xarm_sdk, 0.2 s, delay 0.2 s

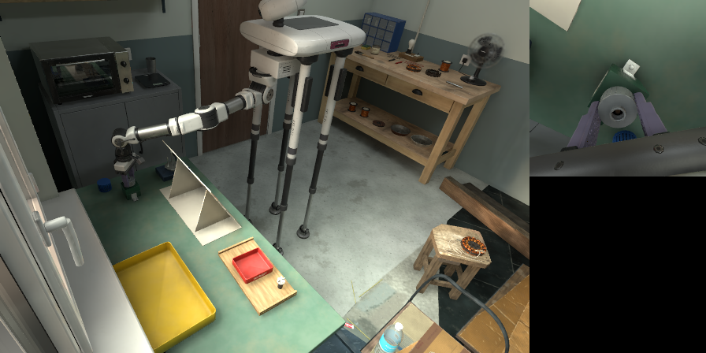R 922 -82 81, 0 0 -100, 73 68 0, 46. Base. Camera 1295 1165 1039, -56 -57 -59, -75 65 9
arm.set_servo_cartesian([921.5, -82.1, 81.2, -180.0, -0.3, 133.2])
arm.set_gripper_position(353)
base.move(0.0, 0.0, 0.0)

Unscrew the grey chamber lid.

arm.set_servo_cartesian([921.6, -82.0, 81.2, -179.7, -0.3, 132.2])
arm.set_gripper_position(452)
base.move(-0.1, 0.1, 0.0)
